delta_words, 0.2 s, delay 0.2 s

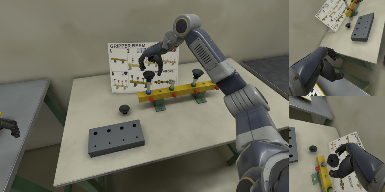R 30 359 522, -1 100 1, -85 -2 52, 67, tips 15 6 124, 23 87 126, 6 88 125, -10 40 66, -22 39 59. L -458 425 211, 0 100 0, -45 0 -89, 52, tips 15 -13 124, 24 -81 125, 6 -80 125, -10 -40 66, -21 -39 60. Base. Head -13 45. Camera 616, 0 71 71, 100 0 0

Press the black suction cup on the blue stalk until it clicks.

R right 26 down 16 near 15 tipnear 1 tipright 1 open 1t500500500i500500500m500500500r500500500l500500500 L right 1 close 1t500500500i500499500l500500500 B500500500 E500500
